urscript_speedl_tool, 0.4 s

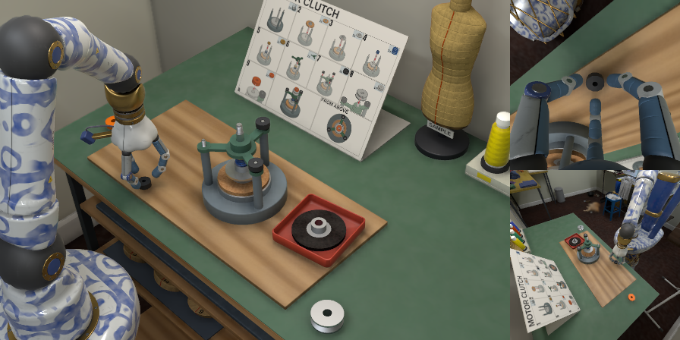R -290 1025 1179, 0 100 0, 33 0 94, 39, tips 0 -28 147, 24 13 147, -23 14 147. Base. Camera 1872, -4 66 75, 100 5 0

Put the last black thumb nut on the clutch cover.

speedl(in_tool([0.000, 0.001, 0.042, 0.00, 0.00, 0.00]), a=5)
rq_move(186)
set_thumb([0.000, 0.000, 0.000])
set_index([0.000, 0.000, 0.000])
set_middle([0.000, 0.000, 0.000])
set_base([0.000, 0.000, 0.000])
